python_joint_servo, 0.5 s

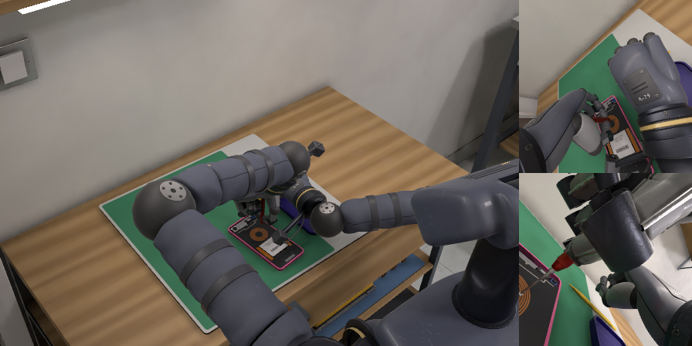R joints 68 18 -91 89 -21 -64 82, 688 13 835, 77 -5 -64, 62 31 73, 0, tips 35 65 102, 21 42 64, 5 40 64, -10 38 59, -22 38 55. L joints 106 22 -111 96 77 -81 98, 558 89 846, -20 -1 -98, -89 -42 18, 0, tips 18 -36 107, 19 -57 108, 6 -45 63, -11 -43 56, -22 -42 51. Torso joints 560. Base. Camera -283 470 1796, 69 -31 -66, -39 -92 2
right.servo_j([1.183, 0.319, -1.590, 1.552, -0.358, -1.109, 1.427])
right.gripper.move(0.000)
right.move_thumb(0.035, 0.065, 0.102)
right.move_index(0.021, 0.042, 0.064)
right.move_middle(0.005, 0.040, 0.064)
right.move_ring(-0.010, 0.038, 0.059)
right.move_little(-0.022, 0.038, 0.055)
left.servo_j([1.851, 0.389, -1.946, 1.679, 1.347, -1.410, 1.718])
left.gripper.move(0.000)
left.move_thumb(0.018, -0.036, 0.107)
left.move_index(0.019, -0.057, 0.108)
left.move_middle(0.006, -0.045, 0.063)
left.move_ring(-0.011, -0.043, 0.056)
left.move_little(-0.022, -0.042, 0.051)
torso.move(0.560)
base.move(0.000, 0.000, 0.000)

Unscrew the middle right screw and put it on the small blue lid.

right.servo_j([1.183, 0.319, -1.589, 1.550, -0.358, -1.108, 1.427])
right.move_thumb(0.034, 0.065, 0.102)
right.move_index(0.021, 0.042, 0.065)
right.move_little(-0.022, 0.037, 0.055)
left.servo_j([1.828, 0.326, -1.931, 1.597, 1.416, -1.545, 1.980])
left.move_thumb(0.018, -0.044, 0.103)
left.move_index(0.019, -0.052, 0.106)
left.move_ring(-0.011, -0.043, 0.055)
left.move_little(-0.021, -0.042, 0.051)
